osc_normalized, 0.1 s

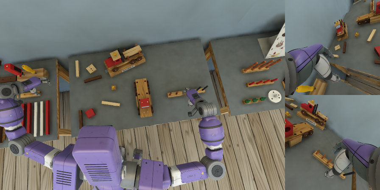R 519 -369 186, 2 1 -100, 91 41 2, 72, tips 15 4 124, 24 90 125, 6 91 125, -10 40 66. L 443 521 237, 0 0 -100, -88 48 0, 67, tips 15 -6 125, 24 -88 126, 6 -88 125, -10 -40 66. Base. Camera 253 -126 1181, 24 4 -97, 15 -99 0

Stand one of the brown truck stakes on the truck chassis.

[0.055, 0.098, -0.081, 0.006, -0.005, -0.034, -0.02, 0.000, 0.032, 0.000, 0.001, -0.022, -0.002, 0.000, -0.022, 0.000, 0.000, 0.000, 0.000, 0.000, 0.000, 0.000, 0.000, 0.000, 0.000, -0.41, 0.000, 0.000, 0.000, 0.000, 0.000, 0.000, 0.000, 0.000, 0.000, 0.000, 0.000, 0.000, 0.000, 0.000, 0.000]
